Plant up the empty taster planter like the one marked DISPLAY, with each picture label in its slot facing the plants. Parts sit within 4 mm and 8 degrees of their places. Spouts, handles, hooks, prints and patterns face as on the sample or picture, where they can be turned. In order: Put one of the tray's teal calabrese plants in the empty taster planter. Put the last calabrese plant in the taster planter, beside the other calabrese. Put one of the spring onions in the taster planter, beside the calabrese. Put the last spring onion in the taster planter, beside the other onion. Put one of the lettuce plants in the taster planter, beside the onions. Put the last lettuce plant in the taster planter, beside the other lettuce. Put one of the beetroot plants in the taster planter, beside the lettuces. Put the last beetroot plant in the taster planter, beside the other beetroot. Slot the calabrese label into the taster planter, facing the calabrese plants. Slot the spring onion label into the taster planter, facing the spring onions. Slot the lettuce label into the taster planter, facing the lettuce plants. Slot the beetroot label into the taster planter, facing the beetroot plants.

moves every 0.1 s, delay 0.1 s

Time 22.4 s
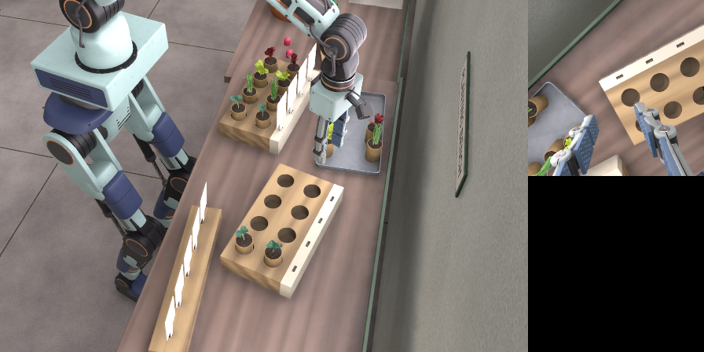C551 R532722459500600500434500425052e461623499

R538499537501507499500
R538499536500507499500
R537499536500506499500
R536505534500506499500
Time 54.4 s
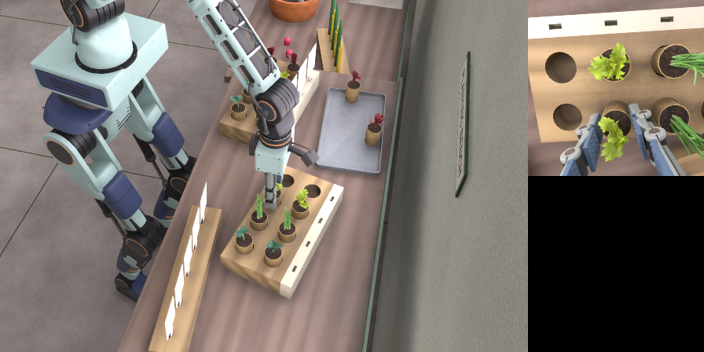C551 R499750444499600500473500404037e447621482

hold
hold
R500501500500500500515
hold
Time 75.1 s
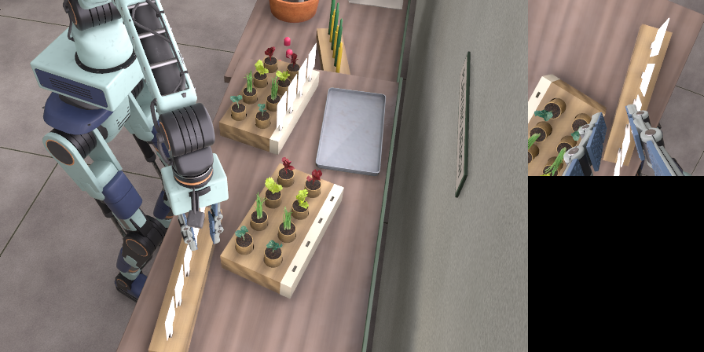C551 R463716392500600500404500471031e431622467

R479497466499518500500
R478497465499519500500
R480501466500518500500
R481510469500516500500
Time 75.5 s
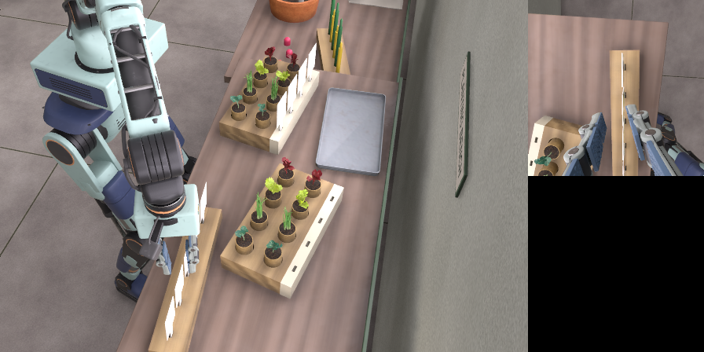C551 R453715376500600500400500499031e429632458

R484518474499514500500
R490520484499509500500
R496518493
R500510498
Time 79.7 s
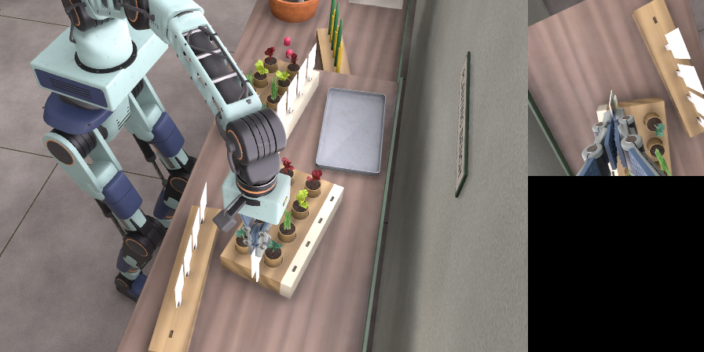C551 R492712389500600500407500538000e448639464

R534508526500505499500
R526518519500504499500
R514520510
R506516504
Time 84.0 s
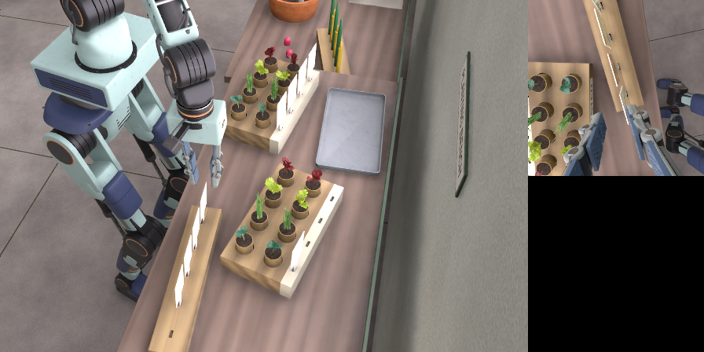C551 R461719433501600499401501517031e426601497

R498513502
hold
hold
hold
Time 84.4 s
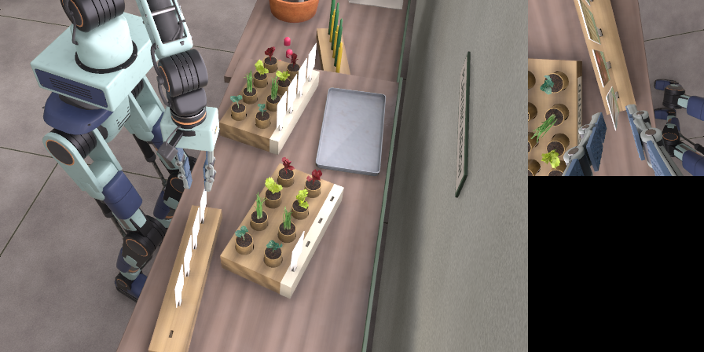C551 R459723434500600500401500516031e427602496

R499509501
R498518502
R498523501501501500500
R499522500
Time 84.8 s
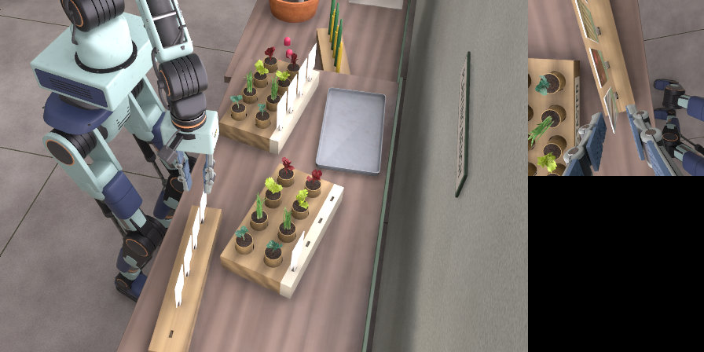C551 R459727434500600500401500516031e428603495

R499519501e502505490
R500512501e500503494
R500505500
R500501499
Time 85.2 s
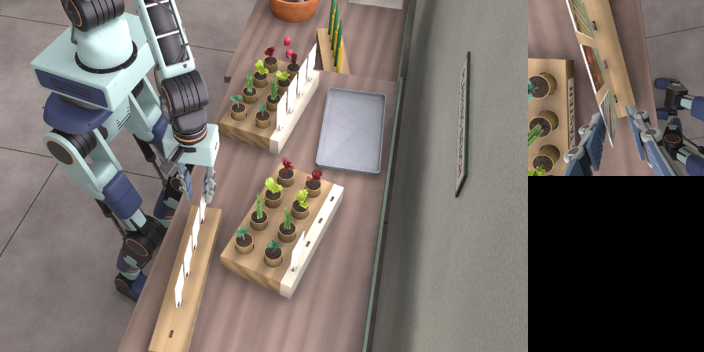C551 R459735434500600501401500517031e430605491

R500500499
hold
R500500500500500500469
hold
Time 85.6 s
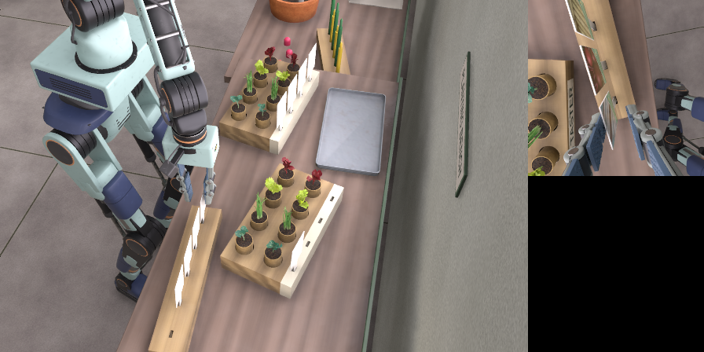C551 R459735434500600501401500517031e430606490

hold
hold
hold
hold
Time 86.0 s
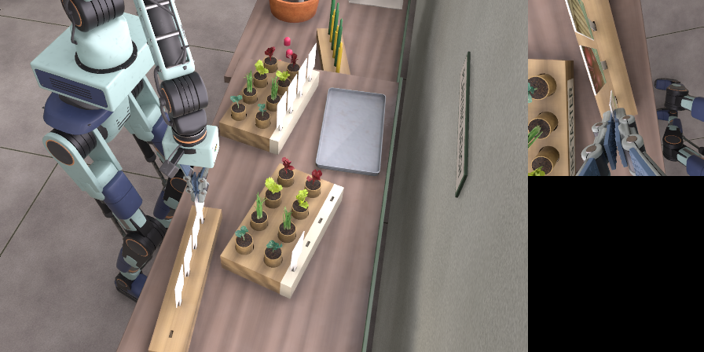C551 R459735434500600501401500517001e430606490

hold
hold
hold
hold
R500493500
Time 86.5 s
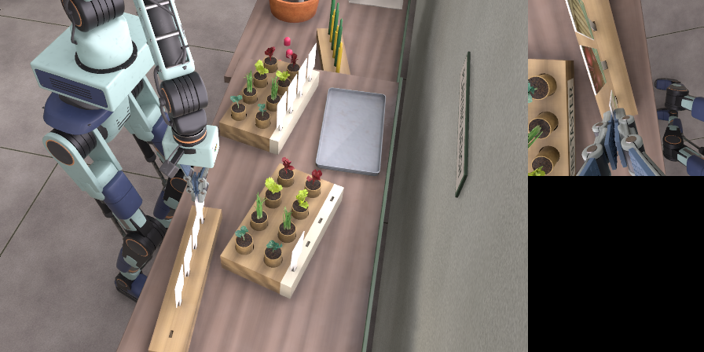C551 R459735434500600501401500517000e430606490

R500484500
R500471500
R501463500500500500500
R504454499
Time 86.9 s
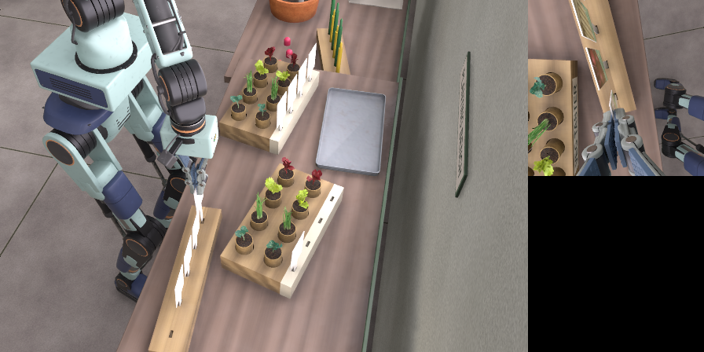C551 R459726434500600500401500517000e428603494

R510450497500501500500
R522454494500503500500
R534461490500505500500
R542468488500507501500
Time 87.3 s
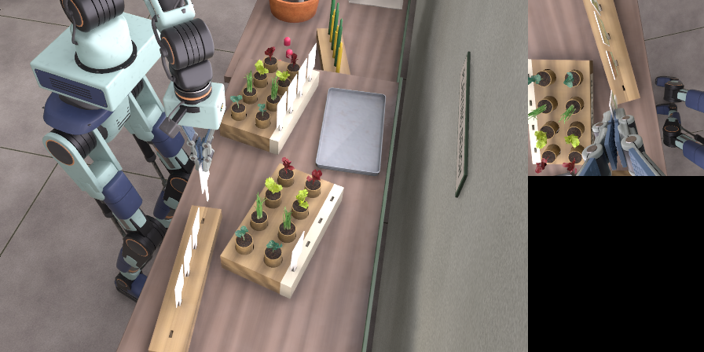C551 R467704431501600500402501521000e425600500

R546473487500507500500
R550480486500507499500
R552488485500508499500
R554495484500508500500
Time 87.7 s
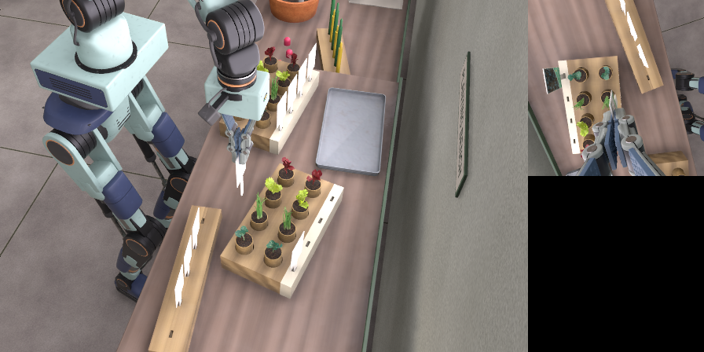C551 R488694425500600500405500532000e436607493

R554499484500508500500
R554504484500508499500
R550511485499507499500
R538526489499505499500
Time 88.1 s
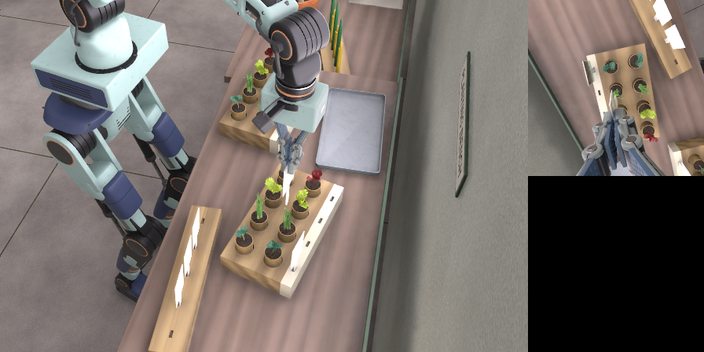C551 R507694418499600500409499542000e448619485

R524541494500504499500
R511550497
R504549498
R502538499499500499500
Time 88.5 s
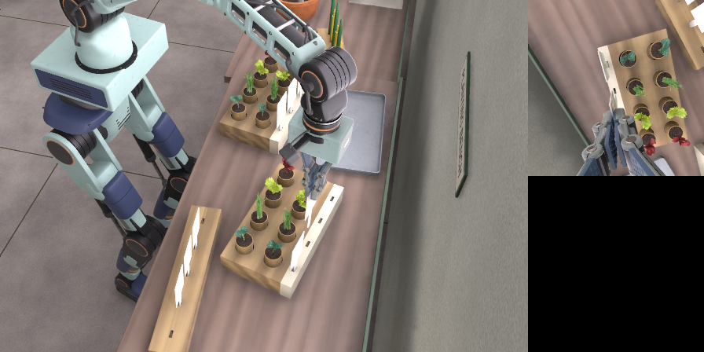C551 R516714416500600501411499546000e458634479

R501523500
R500511501
hold
hold
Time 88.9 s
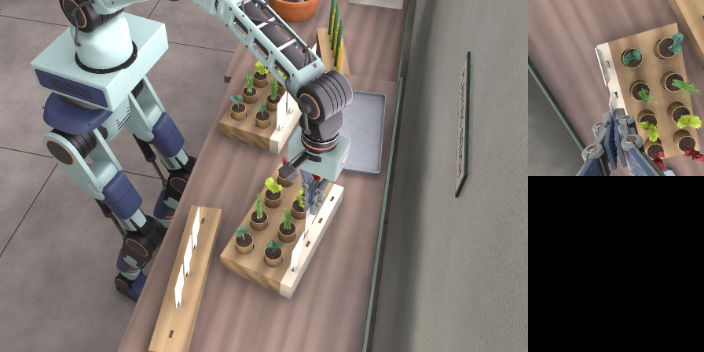C551 R517720416500600500411500546000e459634479

hold
R499506499501499500500
R499513499
R500516499501499500500
R500515499
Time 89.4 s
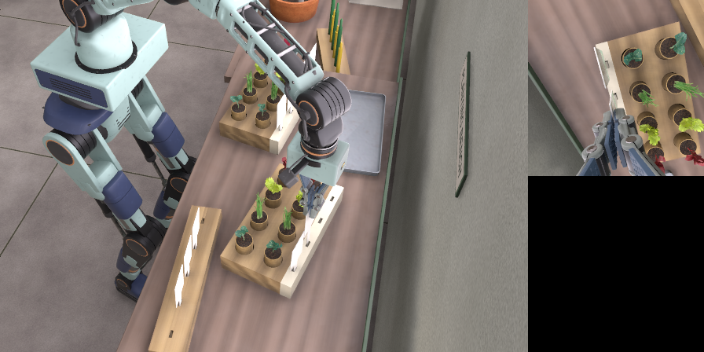C551 R517725415500600501411500545000e459636478

R501516499
R502518499501500501500
R502513499
R500506499
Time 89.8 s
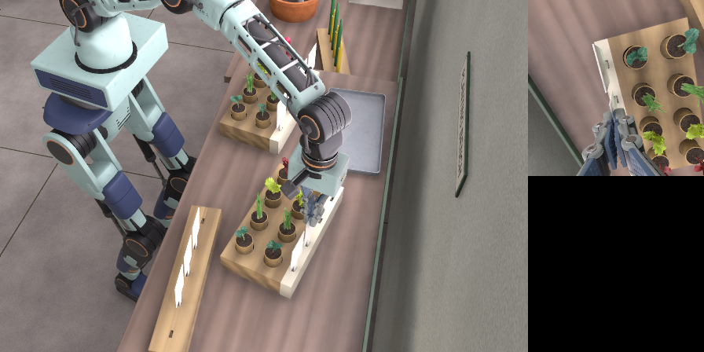C551 R517731415499600502411498545000e460639477

R500501500
R500501500
hold
hold
R500501500500500500525
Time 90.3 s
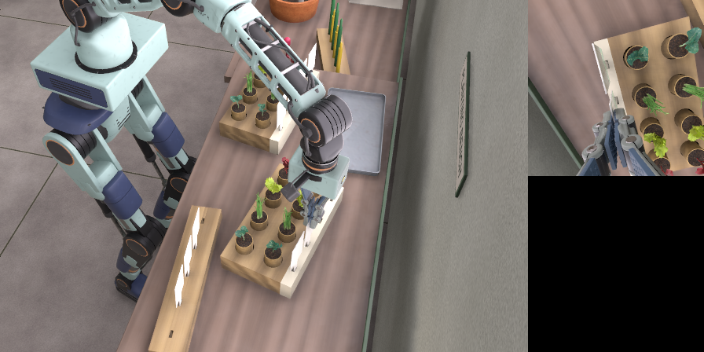C551 R517731415499600502411499545000e461640476

hold
hold
hold
hold
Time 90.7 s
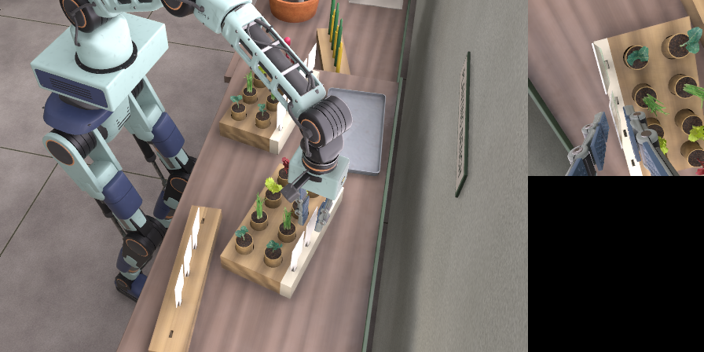C551 R517732415499600502411499545031e461640476

hold
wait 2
R500493500
R500485499
R497473498
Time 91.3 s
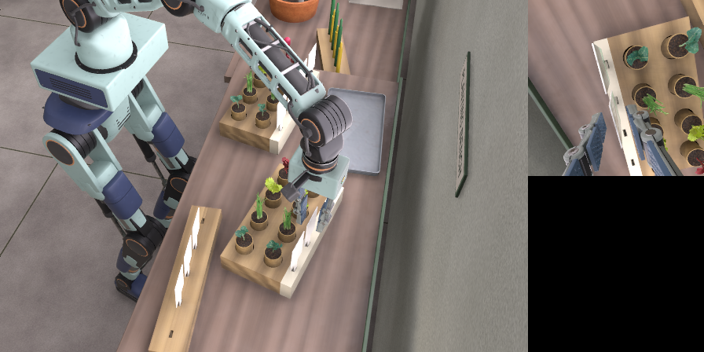C551 R517729415499600502411499545031e460639477

R491465495500499501500
R478469490500497501500
R466479484500496500500
R458490480500495500500
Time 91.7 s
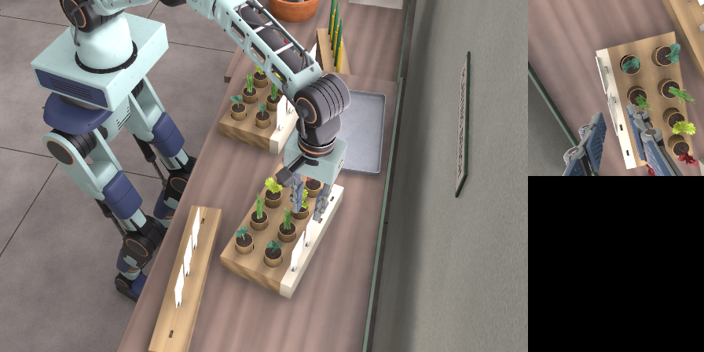C551 R513718413499600501410498543031e457634477

R455496478500494500500
R455498477500494500500
R454498477500494500500
R453498477500494500500
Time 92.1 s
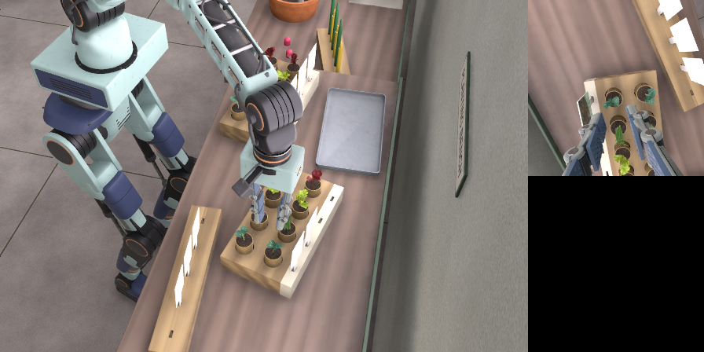C551 R491715403500600501406499534031e445625474

R453498477500494500500
R454499478500494501500
R455499478500495501500
R455500478500495500500
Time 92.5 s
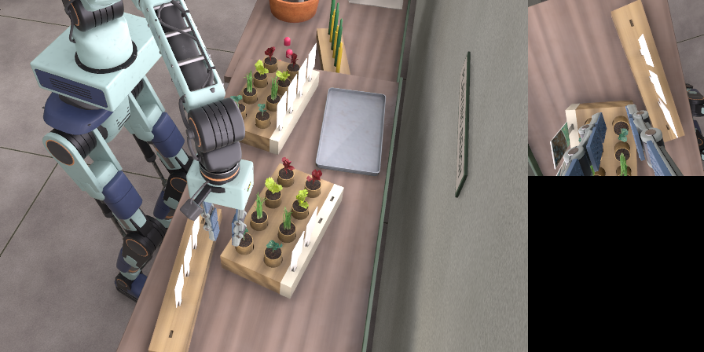C551 R471714393500600501403499525031e436623469

R455502478499494500500
R462511482499495500500
R472520487500497500500
R484522492500498501500
